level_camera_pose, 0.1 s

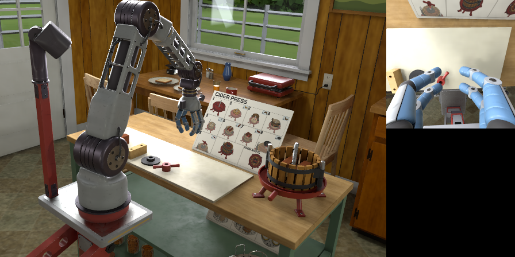R 10 582 1495, 3 100 -1, 77 -3 -63, 34, tips 18 -25 147, 18 25 146, -18 25 146, -18 -25 147. Base. Camera 759, 2 36 93, 100 -4 0
R503645624503600499577497437034t500500500i500500500m500500500r500500500 B500500500

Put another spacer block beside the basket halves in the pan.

R488649631501600500577499437034r500501500
